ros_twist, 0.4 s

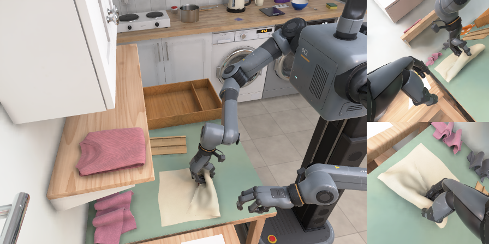R 518 89 862, -41 0 -91, 91 1 -41, 20, tips 17 31 122, 25 68 124, 6 67 123, -14 42 57. L 421 294 942, 40 -10 -91, -89 21 -41, 60, tips 17 -8 123, 27 -84 125, 6 -84 125, -13 -41 67. Base. Camera 681 720 1699, -9 -76 -64, -99 16 -5

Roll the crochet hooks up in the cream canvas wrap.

right_twist: {linear: {x: -0.027, y: 0.002, z: 0.010}, angular: {x: -0.01, y: 0.30, z: 0.00}}
right_gripper: {position: 0.003}
right_thumb: {thumb_x: 0.000, thumb_y: 0.012, thumb_z: -0.003}
right_index: {index_x: 0.000, index_y: -0.009, index_z: -0.003}
right_middle: {middle_x: 0.000, middle_y: -0.003, middle_z: 0.002}
right_ring: {ring_x: 0.000, ring_y: 0.000, ring_z: 0.003}
left_twist: {linear: {x: 0.000, y: 0.000, z: 0.000}, angular: {x: 0.00, y: 0.00, z: 0.00}}
left_gripper: {position: 0.059}
left_thumb: {thumb_x: 0.000, thumb_y: 0.000, thumb_z: 0.000}
left_index: {index_x: 0.000, index_y: 0.000, index_z: 0.000}
left_middle: {middle_x: 0.000, middle_y: 0.000, middle_z: 0.000}
left_ring: {ring_x: 0.000, ring_y: 0.000, ring_z: 0.000}
cmd_vel: {linear: {x: 0.000, y: 0.000}, angular: {z: 0.000}}
